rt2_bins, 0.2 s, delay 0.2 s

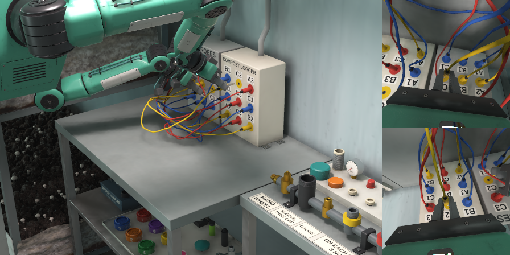R 698 -17 1063, 71 0 -71, -1 100 0, 14. L 701 138 997, 71 2 -71, -2 100 0, 14. Base. Camera -375 -1595 1800, 47 78 -42, 85 -53 -3

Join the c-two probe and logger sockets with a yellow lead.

0 133 128 127 128 139 129 255 129 127 127 128 128 128 255 128 128 128
